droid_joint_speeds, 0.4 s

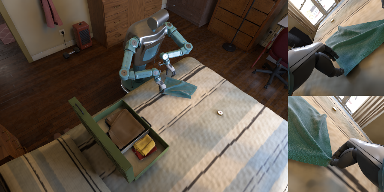R joints 67 51 -64 120 33 -75 60, 560 -204 41, 0 0 -100, 100 8 0, 1, tips 14 37 124, 20 53 126, 4 52 125. L joints 92 9 -97 117 40 -113 123, 466 9 56, 2 1 -100, -94 -34 -2, 40, tips 15 -20 124, 21 -75 125, 4 -75 125. Torso joints 114. Base. Camera 1229 -1156 1409, -42 45 -79, 66 75 7

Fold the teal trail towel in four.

[0.00, 0.00, 0.00, 0.00, 0.00, 0.00, 0.00, 1.00, 0.000, 0.000, 0.000, 0.000, 0.000, 0.000, 0.000, 0.000, 0.000, 0.00, -0.08, -0.07, -0.04, 0.04, -0.02, 0.15, 0.58, 0.000, 0.000, 0.000, 0.000, 0.000, 0.000, 0.000, 0.000, 0.000, 0.000, 0.000, 0.000, 0.000]
